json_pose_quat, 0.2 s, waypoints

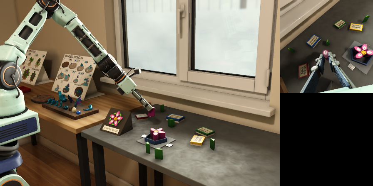R 590 -224 915, 50 -38 -78, -61 -79 0, 16. Base. Camera -397 -1093 1343, 71 66 -27, 67 -74 -4
{"arm": {"position": [0.590, -0.224, 0.915], "rotation": [0.106, 0.892, -0.304, 0.317], "gripper": 0.016}, "base": [0.000, 0.000, 0.000]}

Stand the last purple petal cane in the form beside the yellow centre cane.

{"arm": {"position": [0.512, -0.277, 0.919], "rotation": [0.107, 0.893, -0.304, 0.315], "gripper": 0.001}}
